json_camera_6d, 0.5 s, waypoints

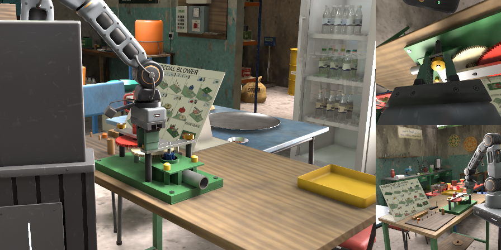R -106 50 1230, -2 97 24, -55 -21 81, 27. Base. Camera 474, 1 -97 -24
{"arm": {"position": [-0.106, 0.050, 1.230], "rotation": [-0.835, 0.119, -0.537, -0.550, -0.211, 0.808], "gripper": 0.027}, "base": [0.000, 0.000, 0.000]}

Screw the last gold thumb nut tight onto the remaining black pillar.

{"arm": {"position": [-0.106, 0.050, 1.230], "rotation": [-0.767, 0.142, -0.625, -0.641, -0.196, 0.742], "gripper": 0.042}, "base": [0.000, 0.000, 0.000]}
